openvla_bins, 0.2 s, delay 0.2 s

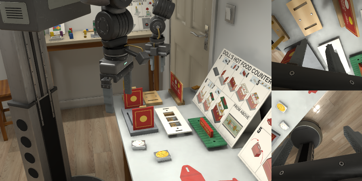R -45 23 818, 4 91 42, -38 40 -83, 110. L 105 -106 1412, 4 91 42, 88 16 -44, 40. Base. Camera 691, -4 -91 -42

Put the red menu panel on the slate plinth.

128 128 128 128 128 128 255 146 127 139 127 103 115 93 128 128 128
